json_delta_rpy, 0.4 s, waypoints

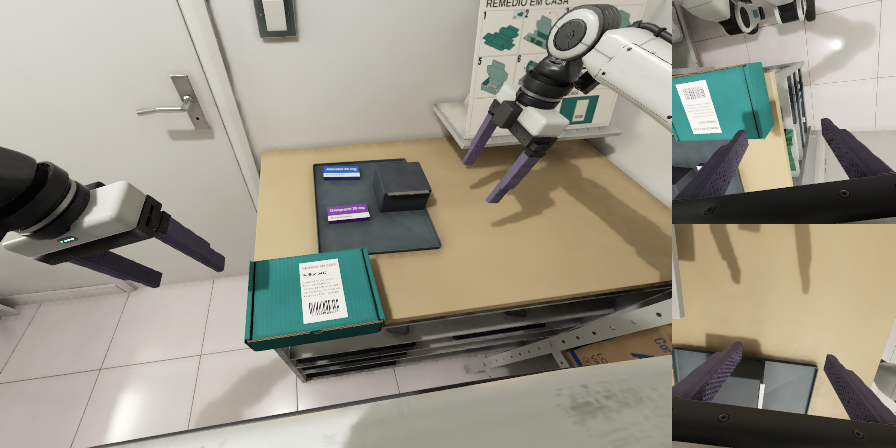R 515 -381 981, 0 9 -100, -100 5 0, 112. L 359 195 1002, 9 -24 -97, 1 97 -24, 100. Base. Head -8 52. Camera 144 -10 1353, 61 -9 -79, -14 -99 0

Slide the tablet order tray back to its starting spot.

{"done": true}
